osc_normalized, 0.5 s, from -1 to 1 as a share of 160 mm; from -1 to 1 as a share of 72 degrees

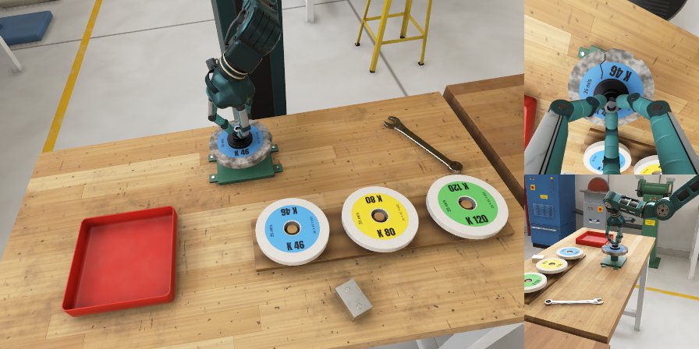R 525 -232 127, -1 1 -100, 37 93 1, 16, tips 0 -17 152, 14 8 152, -13 8 152. Base. Camera 1131 -343 697, -62 15 -77, 34 94 -9

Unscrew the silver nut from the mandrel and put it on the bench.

[-0.005, -0.003, 0.007, 0.006, 0.001, 0.831, 1.00, 0.000, 0.006, 0.000, -0.008, -0.007, -0.006, 0.011, -0.006, -0.006, 0.000, 0.000, 0.000]
